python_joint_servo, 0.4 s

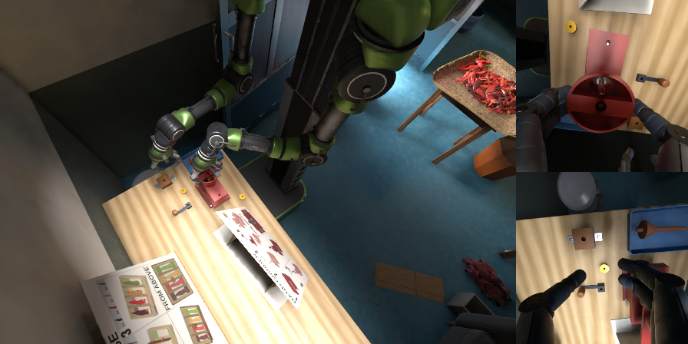R joints -12 2 95 -9 -57 -166, 539 -137 973, 1 0 -100, -100 -1 -1, 42, tips 0 -30 146, 12 29 147, -12 29 147. L joints -39 -4 107 -27 -73 -136, 427 5 1003, -1 1 -100, 100 7 -1, 73, tips 0 45 145, 12 -45 147, -12 -45 147. Torso joints 824. Base. Camera 568 428 1963, -30 -30 -91, -81 59 8
right.servo_j([-0.214, 0.030, 1.662, -0.157, -1.000, -2.900])
right.gripper.move(0.042)
right.move_thumb(0.000, -0.030, 0.146)
right.move_index(0.012, 0.029, 0.147)
right.move_middle(-0.012, 0.029, 0.147)
left.servo_j([-0.679, -0.070, 1.862, -0.477, -1.281, -2.379])
left.gripper.move(0.073)
left.move_thumb(0.000, 0.045, 0.145)
left.move_index(0.012, -0.045, 0.147)
left.move_middle(-0.012, -0.045, 0.147)
torso.move(0.824)
base.move(0.000, 0.000, 0.000)

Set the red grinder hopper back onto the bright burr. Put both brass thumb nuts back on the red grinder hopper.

left.servo_j([-0.678, -0.072, 1.830, -0.482, -1.249, -2.363])
left.gripper.move(0.059)
left.move_thumb(0.000, 0.019, 0.141)
left.move_index(0.012, -0.024, 0.145)
left.move_middle(-0.012, -0.024, 0.145)
